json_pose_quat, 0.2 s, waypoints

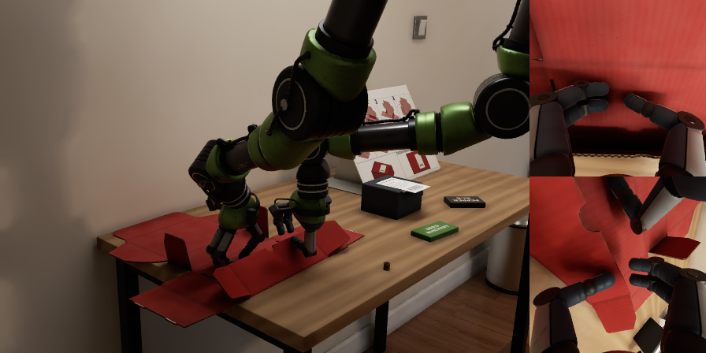R 501 -57 37, 56 -16 -81, 79 -21 58, 16, tips 0 -12 120, 12 22 131, -12 22 131. L 551 48 -1, 6 1 -100, 0 -100 -1, 18, tips 0 17 125, 12 -19 129, -12 -19 127. Base. Camera -265 811 501, 67 -69 -27, -72 -70 1
{"right": {"position": [0.501, -0.057, 0.037], "rotation": [0.244, 0.757, 0.578, 0.183], "gripper": 0.016, "thumb": [0.000, -0.012, 0.120], "index": [0.012, 0.022, 0.131], "middle": [-0.012, 0.022, 0.131]}, "left": {"position": [0.551, 0.048, -0.001], "rotation": [0.007, -0.999, -0.001, -0.031], "gripper": 0.018, "thumb": [0.000, 0.017, 0.125], "index": [0.012, -0.019, 0.129], "middle": [-0.012, -0.019, 0.127]}, "base": [0.000, 0.000, 0.000]}

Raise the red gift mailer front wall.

{"right": {"position": [0.503, -0.058, 0.036], "rotation": [0.246, 0.757, 0.576, 0.184], "gripper": 0.026, "thumb": [0.000, -0.022, 0.129], "index": [0.012, 0.021, 0.130]}, "left": {"position": [0.545, 0.049, -0.011], "rotation": [0.009, -1.000, 0.002, -0.026], "gripper": 0.026, "thumb": [0.000, 0.022, 0.130], "index": [0.012, -0.021, 0.130], "middle": [-0.012, -0.021, 0.130]}}
